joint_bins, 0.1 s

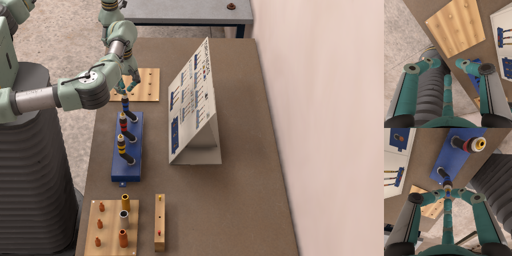R joints 97 -2 -91 79 -116 109 46, 467 101 205, -4 0 -100, -100 -1 4, 14, tips 0 -15 145, 13 7 146, -13 7 146. L joints 107 64 -96 117 -118 117 14, 413 329 245, 0 0 -100, 100 0 0, 35, tips 0 26 146, 22 -13 146, -22 -13 146. Torso joints 335. Base. Camera 627 -1221 1375, 5 69 -72, 100 -3 3

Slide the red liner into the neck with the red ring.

129 135 128 133 129 128 126 33 128 127 129 128 128 128 128 128 128 128 128 128 128 128 128 128 64 128 128 128 128 128 128 128 128 128 128 128 128 128
